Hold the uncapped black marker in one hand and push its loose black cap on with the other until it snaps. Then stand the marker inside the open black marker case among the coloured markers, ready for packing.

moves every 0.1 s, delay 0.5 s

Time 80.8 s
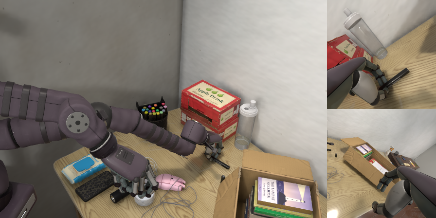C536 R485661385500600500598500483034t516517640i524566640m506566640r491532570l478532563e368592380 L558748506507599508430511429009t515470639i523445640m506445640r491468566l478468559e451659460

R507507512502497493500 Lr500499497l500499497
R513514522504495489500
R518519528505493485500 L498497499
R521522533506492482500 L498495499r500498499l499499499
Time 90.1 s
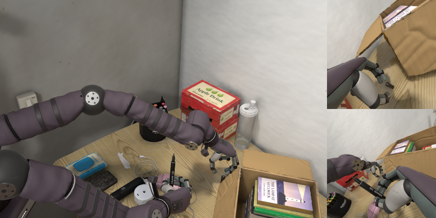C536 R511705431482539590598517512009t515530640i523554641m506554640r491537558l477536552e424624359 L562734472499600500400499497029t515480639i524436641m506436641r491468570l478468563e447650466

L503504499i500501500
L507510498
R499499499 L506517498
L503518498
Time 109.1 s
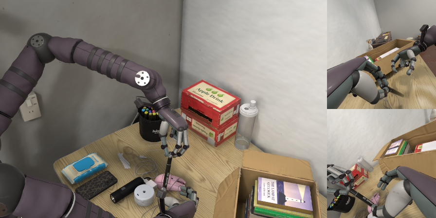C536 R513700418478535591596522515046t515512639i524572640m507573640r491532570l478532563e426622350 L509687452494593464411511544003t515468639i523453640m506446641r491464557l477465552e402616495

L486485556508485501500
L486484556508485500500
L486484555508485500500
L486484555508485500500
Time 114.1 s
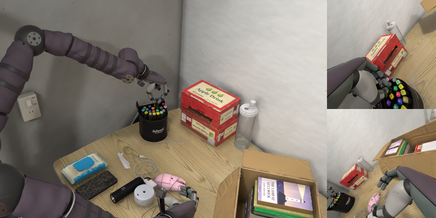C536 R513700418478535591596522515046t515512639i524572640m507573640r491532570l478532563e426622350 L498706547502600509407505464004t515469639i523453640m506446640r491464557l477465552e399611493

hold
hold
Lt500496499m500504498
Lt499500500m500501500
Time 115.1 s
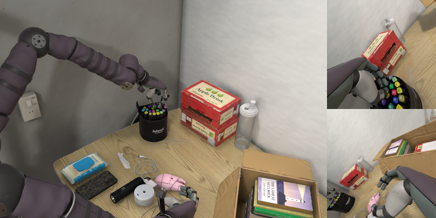C536 R513700418478535591596522515046t515512639i524572640m507573640r491532570l478532563e426622350 L498709547503600509407506464005t515470639i523453640m507445641r491464557l477465552e400612493

Lr500501506
L499498499r500502506l500500503
hold
hold
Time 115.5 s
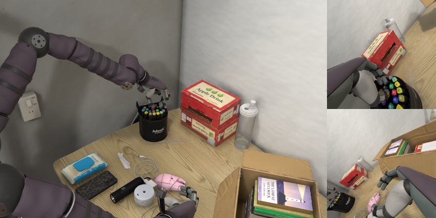C536 R513700418478535591596522515046t515512639i524572640m507573640r491532570l478532563e426622350 L498709547503600509407506464020t514475639i523441641m507439641r491466561l477467556e400612493

L498497499
L498496499
L498490499
L498482498
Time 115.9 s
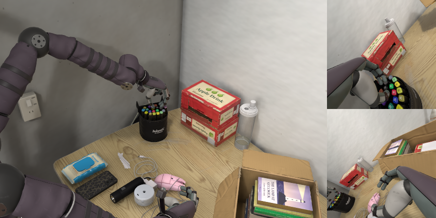C536 R513700418478535591596522515046t515512639i524572640m507573640r491532570l478532563e426622350 L498709547503600509407506464020t514476639i523440641m507441641r491468570l478468562e400612493

L493472493t501512500i500488500m500488500e486489497
L483466485t501514500i500485500m500485500
L474463477
L469463472
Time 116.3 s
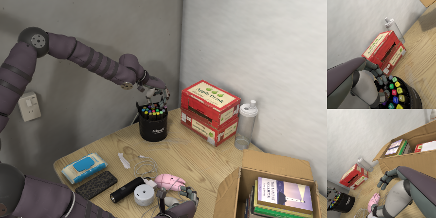C536 R513700418478535591596522515046t515512639i524572640m507573640r491532570l478532563e426622350 L498709547503600509407506464020t514476639i523440641m507441641r491468570l478468563e400611493

L469467472
L473473475
L481481482
L489490490
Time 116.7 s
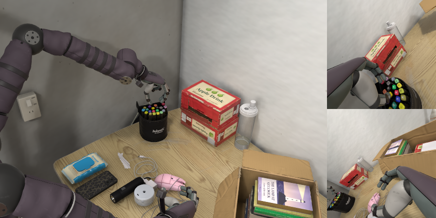C536 R513700418478535591596522515046t515512639i524572640m507573640r491532570l478532563e426622350 L495700544503600509407506464044t515487640i523428641m507428641r491468570l478468563e393604488

hold
hold
L499498499
hold
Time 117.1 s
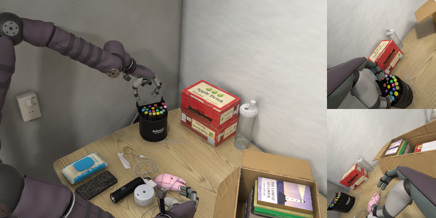C536 R513700418478535591596522515046t515512639i524572640m507573640r491532570l478532563e426622350 L485688535503600509407506464049t515490639i523426641m507426641r491468570l478468563e386594478

hold
hold
hold
hold
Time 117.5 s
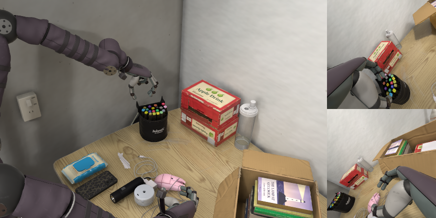C536 R513700418478535591596522515046t515512639i524572640m507573640r491532570l478532563e426622350 L483687533503600509407506464049t515490639i523426641m507426641r491468570l478468563e385593477

hold
hold
hold
hold
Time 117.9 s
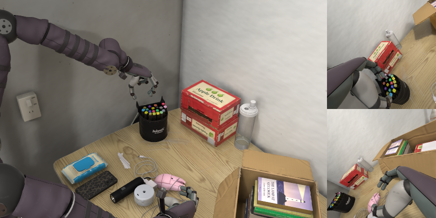C536 R513700418478535591596522515046t515512639i524572640m507573640r491532570l478532563e426622350 L483687533503600509407506464049t515490639i523426641m507426641r491468570l478468563e385593477

hold
hold
hold
hold
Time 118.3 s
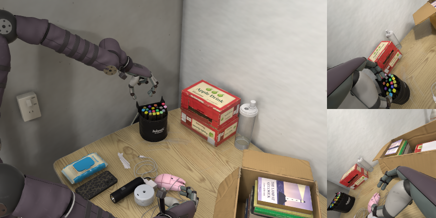C536 R513700418478535591596522515046t515512639i524572640m507573640r491532570l478532563e426622350 L483687533503600509407506464049t515490639i523426641m507426641r491468570l478468563e385593477

done
